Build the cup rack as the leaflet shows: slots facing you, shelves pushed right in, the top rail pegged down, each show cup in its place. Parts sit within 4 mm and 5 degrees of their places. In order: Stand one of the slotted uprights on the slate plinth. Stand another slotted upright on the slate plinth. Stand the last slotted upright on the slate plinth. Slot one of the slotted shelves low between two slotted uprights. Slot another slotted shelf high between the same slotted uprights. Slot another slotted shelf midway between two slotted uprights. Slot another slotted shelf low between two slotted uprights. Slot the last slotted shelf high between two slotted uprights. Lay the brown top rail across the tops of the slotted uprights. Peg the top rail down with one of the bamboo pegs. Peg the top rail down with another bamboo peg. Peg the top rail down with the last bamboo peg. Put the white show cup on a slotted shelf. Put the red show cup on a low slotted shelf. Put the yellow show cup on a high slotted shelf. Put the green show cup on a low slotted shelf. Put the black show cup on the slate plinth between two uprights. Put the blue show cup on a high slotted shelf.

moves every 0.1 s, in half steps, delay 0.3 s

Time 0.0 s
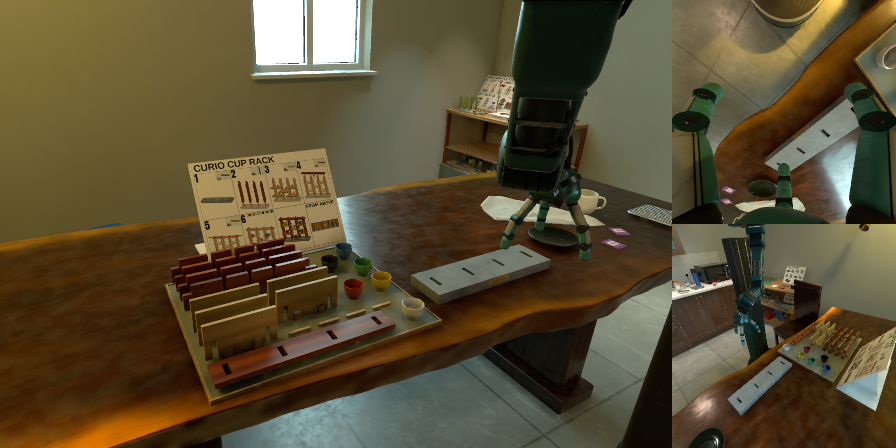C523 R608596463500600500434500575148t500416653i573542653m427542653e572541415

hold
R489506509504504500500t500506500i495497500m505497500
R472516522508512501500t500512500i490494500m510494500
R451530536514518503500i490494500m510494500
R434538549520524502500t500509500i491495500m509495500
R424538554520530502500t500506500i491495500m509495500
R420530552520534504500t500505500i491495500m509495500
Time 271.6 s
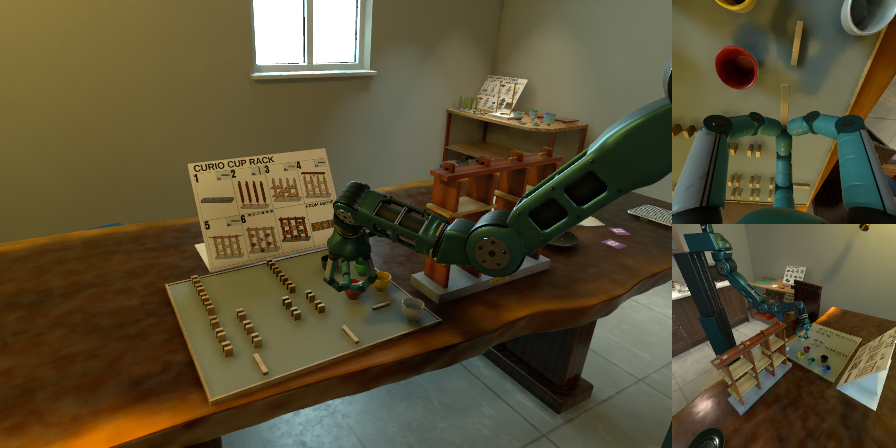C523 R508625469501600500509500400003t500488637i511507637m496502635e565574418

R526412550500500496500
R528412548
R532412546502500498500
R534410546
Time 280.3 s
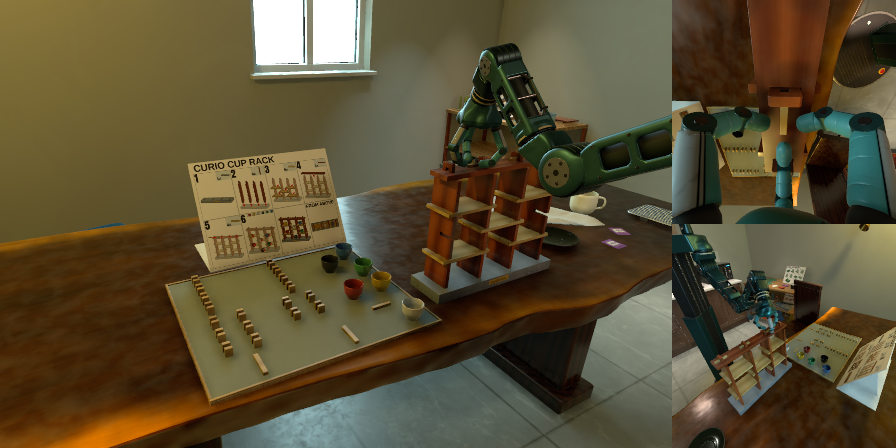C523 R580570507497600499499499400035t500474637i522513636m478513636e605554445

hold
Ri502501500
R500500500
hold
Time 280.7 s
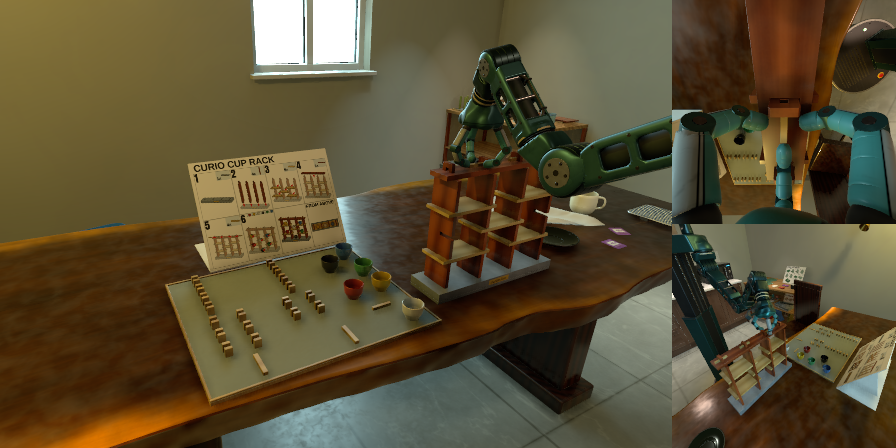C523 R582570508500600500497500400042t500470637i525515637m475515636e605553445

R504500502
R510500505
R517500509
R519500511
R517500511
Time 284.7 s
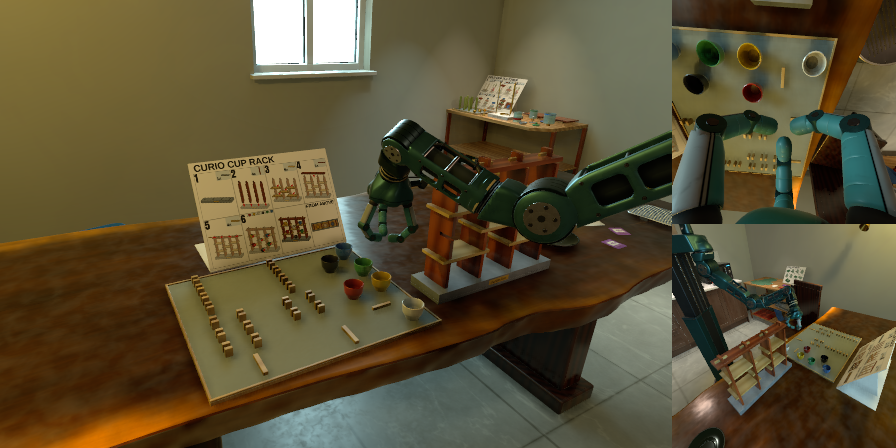C523 R526606468495600502504502400017t500483637i514508637m486508636e584564415

R513586435498494496500
R518580441498496496500
R516564453498496496500
R512544467
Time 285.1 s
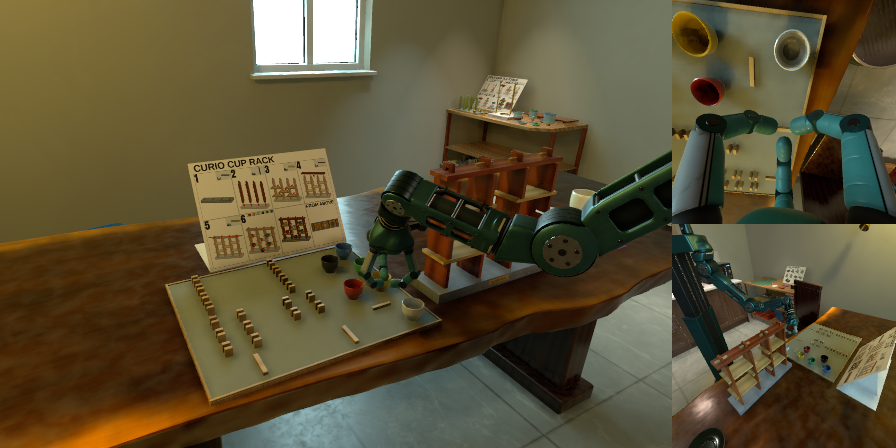C523 R528625454498600501508501400017t500483637i514508637m486508636e589573406

R505522484500498498500
hold
hold
hold
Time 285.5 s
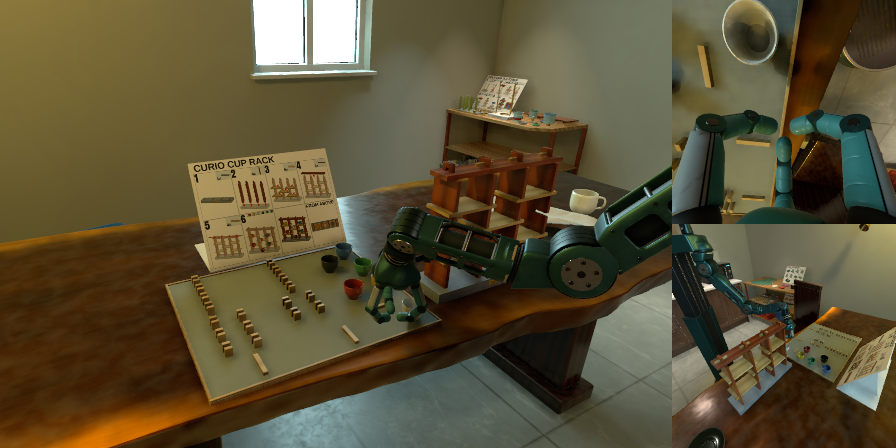C523 R530635447500600500510500401017t500483637i514508637m486508636e592577402

B504500496
B517500486
B532499474
R494506506 B543499466
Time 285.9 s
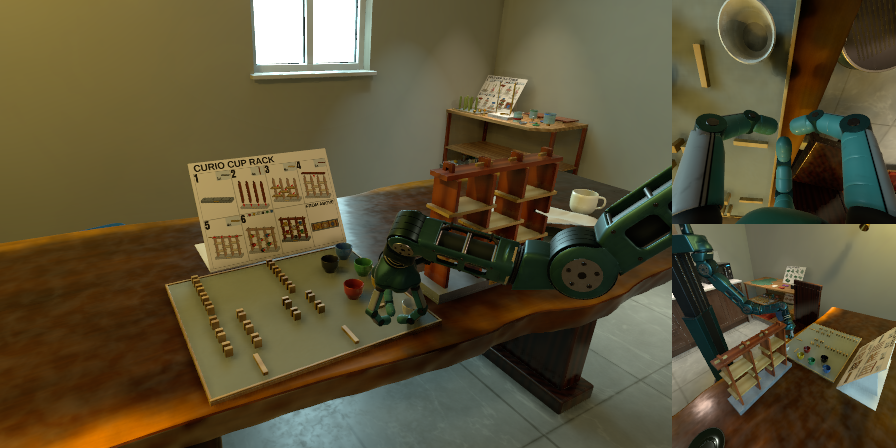C523 R530635447501600500510500401017t500483637i514508637m486508636e592577402

B545499466
B538499471
B522500482
R509492491
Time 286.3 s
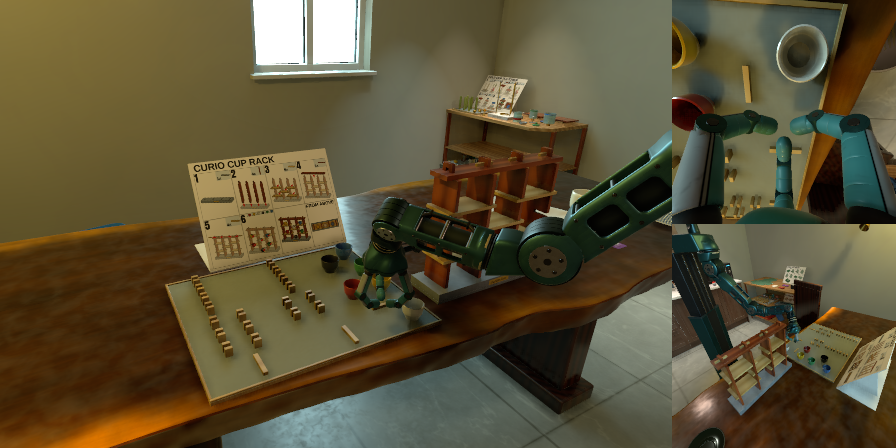C523 R523636467501600500501500400017t500483637i514508637m486508636e580577416

R509490489
hold
hold
hold
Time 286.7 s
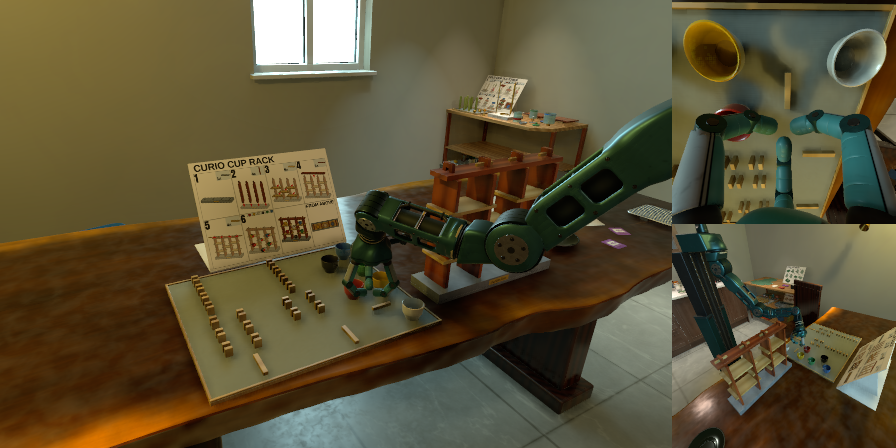C523 R521635472501600500498500400017t500483637i514508637m486508636e576577420

hold
hold
hold
hold
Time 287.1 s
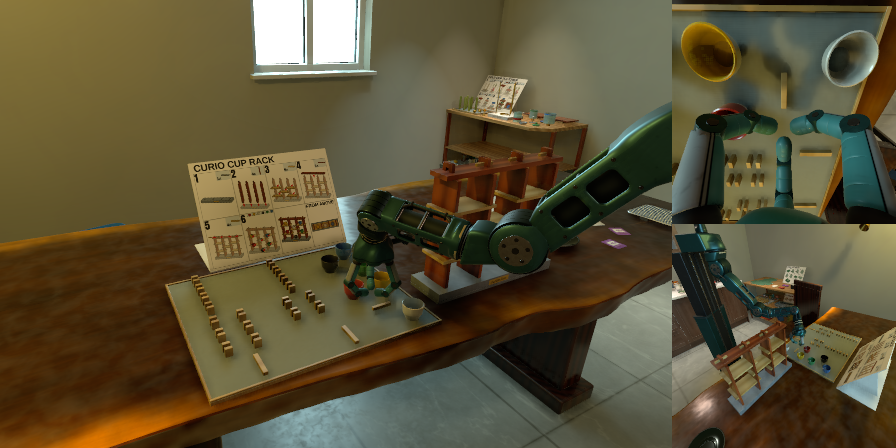C523 R521636473501600500498500400017t500483637i514508637m486508636e577577420

hold
hold
hold
hold
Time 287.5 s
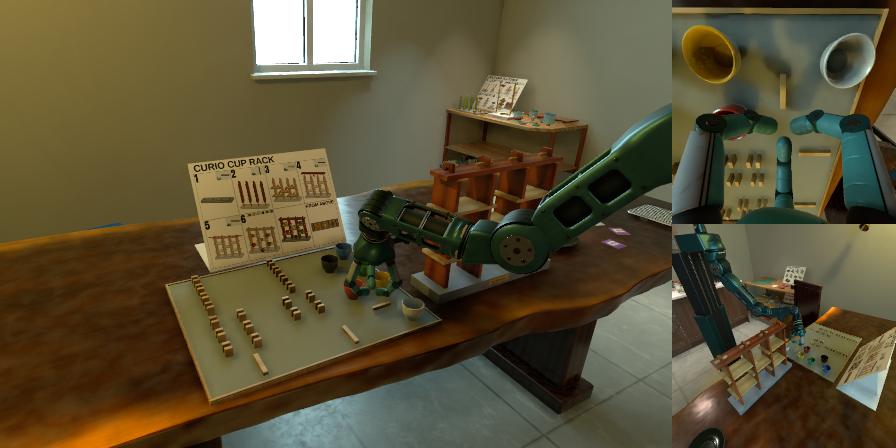C523 R521635473501600500498500400017t500483637i514508637m486508636e577577420

hold
hold
R500508502500506500500
R502518502500512500500
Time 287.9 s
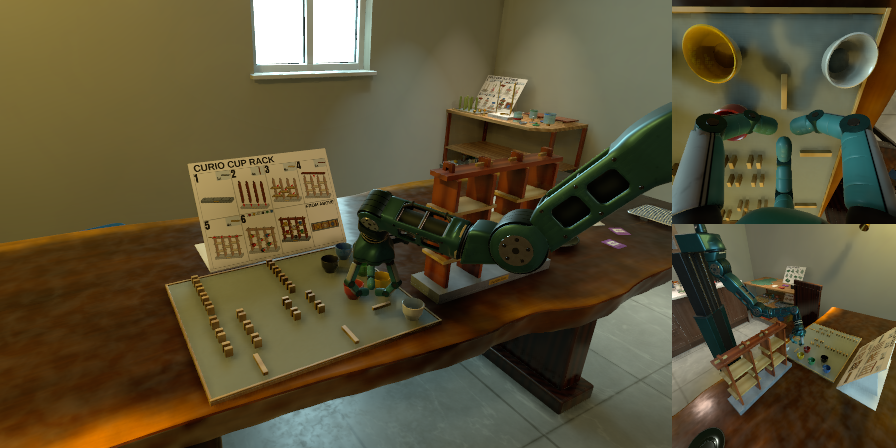C523 R521635473501600500498500400017t500483637i514508637m486508636e577577420

R502526502500516502500
R502530502500516502500
R502528502500510500500
R500526502500504500500
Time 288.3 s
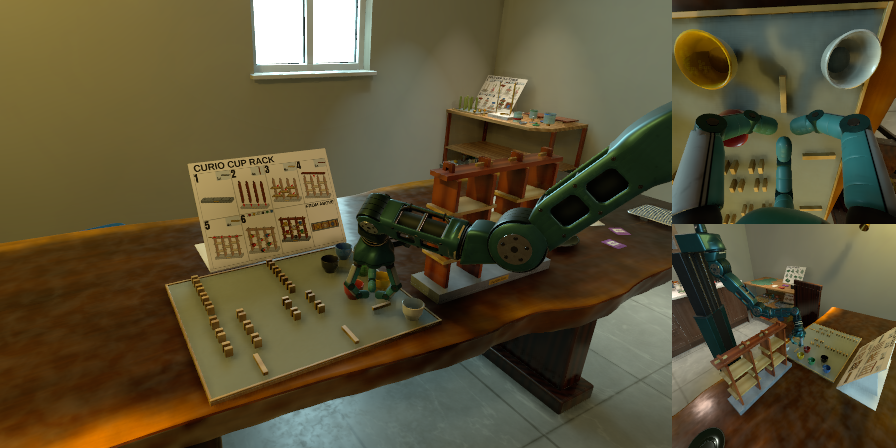C523 R522639473500600500490500400017t500483637i514508637m486508636e576576421

R500526500
R500522500
R500512500
R500504500
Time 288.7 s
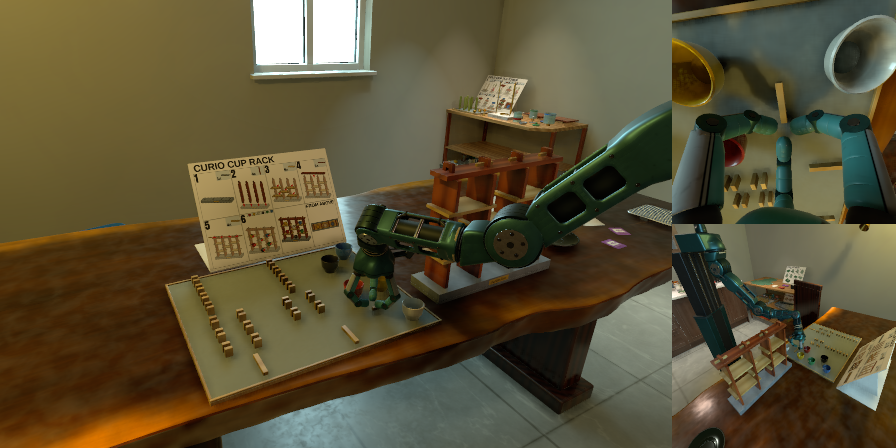C523 R522645473500600500486500401017t500483637i514508637m486508636e575575422

hold
Rt500504500i497498500m502499500
Rt500506500i495497500m504498500
hold
Rt500505500i495497500m504497500
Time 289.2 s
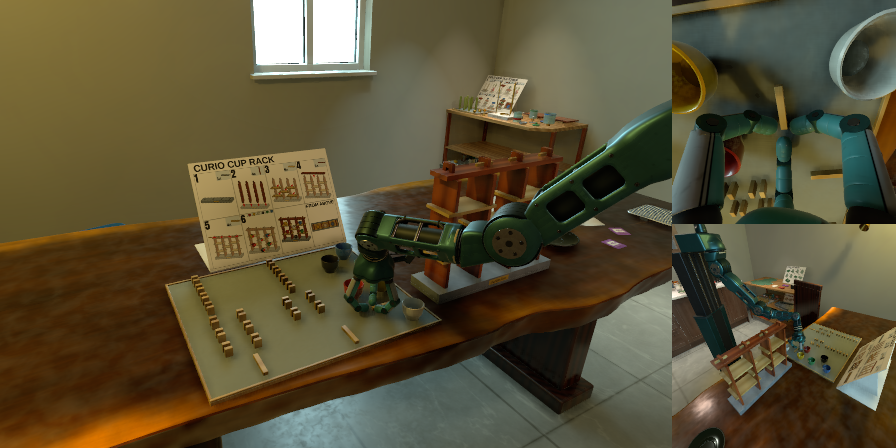C523 R522647473500600500486500401016t500483637i514508637m486508636e574575422

Rt500500499i499500499m504497500
Rm504497500
Rm504497500
Rt500501499i499499499m502499500
